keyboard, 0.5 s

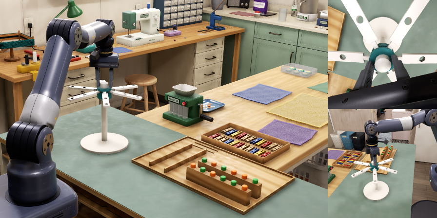R -214 604 1890, 0 100 0, -100 0 4, 40. Base. Camera 869, 1 35 94, 100 -4 0

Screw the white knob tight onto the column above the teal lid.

> q46
